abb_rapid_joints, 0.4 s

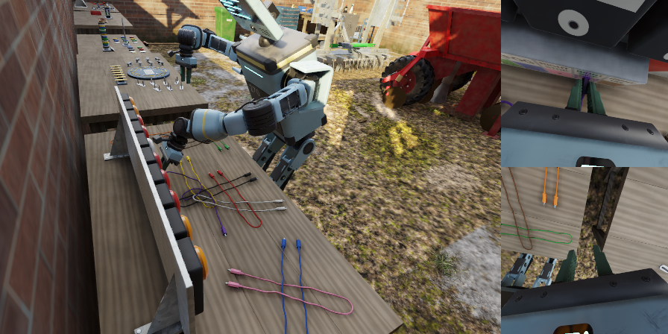R joints 128 75 -88 131 -81 95 -148, 378 -324 226, 8 2 -100, 42 -91 1, 32. L joints 112 32 -111 89 -128 54 -105, 651 177 40, 56 0 -83, -1 -100 0, 12. Torso joints 421. Base. Camera 791 1071 686, -44 -70 -57, -88 48 9
T_ROB_R: MoveAbsJ [128.1,75.1,-87.9,130.9,-80.9,95.4,-148.2], vmax, fine, tool0;
T_ROB_R: g_MoveTo 32.0;
T_ROB_L: MoveAbsJ [112.4,31.6,-110.5,88.5,-127.7,53.7,-104.7], vmax, fine, tool0;
T_ROB_L: g_MoveTo 11.8;
Set_torso [421.0];
Set_base [0.0,0.0,0.0];

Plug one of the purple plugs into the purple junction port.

T_ROB_R: MoveAbsJ [128.0,75.0,-88.0,130.8,-80.9,95.3,-148.2], vmax, fine, tool0;
T_ROB_L: MoveAbsJ [112.5,31.6,-110.5,88.7,-127.0,54.0,-105.0], vmax, fine, tool0;
T_ROB_L: g_MoveTo 30.8;
Set_base [-0.4,0.0,0.0];
